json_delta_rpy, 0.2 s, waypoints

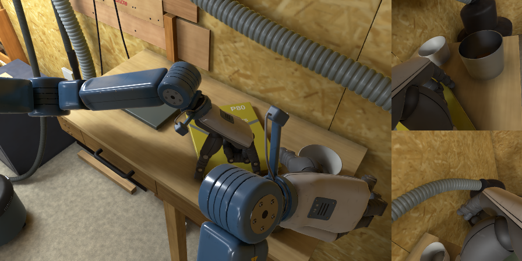R 676 -449 225, 74 35 -57, 36 -93 -10, 136, tips 21 -15 175, 30 148 177, 6 149 178, -18 150 173, -40 147 146. L 670 -236 21, -15 -12 -98, -70 72 2, 92, tips 22 11 176, 22 -144 178, 9 -62 105, -14 -57 93, -30 -55 85. Camera 238 -540 718, 50 49 -72, 70 -72 0

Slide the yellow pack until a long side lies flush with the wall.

{"right": {"position": {"x": -0.1, "y": 0.1, "z": 0.1}, "rotation": {"roll": 0.0, "pitch": -0.1, "yaw": 0.0}}, "left": {"position": {"x": 43.3, "y": -15.0, "z": -0.1}, "rotation": {"roll": -3.7, "pitch": 2.1, "yaw": 7.9}, "grip": 0.67, "thumb": {"thumb_x": -1.0, "thumb_y": -1.0, "thumb_z": 1.0}, "index": {"index_x": -0.1, "index_y": 0.0, "index_z": 0.0}, "middle": {"middle_x": 0.0, "middle_y": 0.0, "middle_z": -0.1}, "ring": {"ring_x": 0.0, "ring_y": -0.1, "ring_z": 0.0}, "little": {"little_x": 0.3, "little_y": 0.0, "little_z": -0.2}}}
